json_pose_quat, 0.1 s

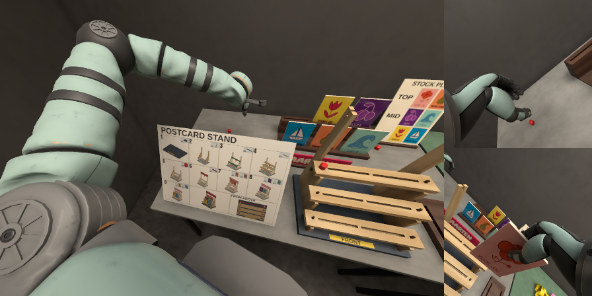R 451 -330 420, 16 5 -99, 95 25 17, 3, tips 13 31 105, 21 46 106, 6 47 106. L 608 209 201, 19 -3 -98, -94 -31 -17, 29, tips 13 -19 105, 20 -61 105, 5 -60 106. Base. Head 28 44. Camera 126 37 573, 55 34 -77, 47 -88 -6
{"right": {"position": [0.451, -0.330, 0.420], "rotation": [0.049, 0.608, 0.790, 0.068], "gripper": 0.003, "thumb": [0.013, 0.031, 0.105], "index": [0.021, 0.046, 0.106], "middle": [0.006, 0.047, 0.106]}, "left": {"position": [0.608, 0.209, 0.201], "rotation": [0.043, -0.805, 0.586, -0.085], "gripper": 0.029, "thumb": [0.013, -0.019, 0.105], "index": [0.020, -0.061, 0.105], "middle": [0.005, -0.060, 0.106]}, "base": [0.000, 0.000, 0.000], "head": [0.489, 0.772]}

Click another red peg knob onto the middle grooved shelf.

{"right": {"position": [0.451, -0.329, 0.421], "rotation": [0.050, 0.608, 0.790, 0.067], "gripper": 0.000, "thumb": [0.014, 0.035, 0.104], "index": [0.020, 0.044, 0.105], "middle": [0.006, 0.045, 0.105]}, "left": {"position": [0.609, 0.242, 0.163], "rotation": [0.044, -0.773, 0.627, -0.084], "gripper": 0.030, "thumb": [0.013, -0.018, 0.105], "middle": [0.005, -0.061, 0.105]}, "head": [0.487, 0.772]}
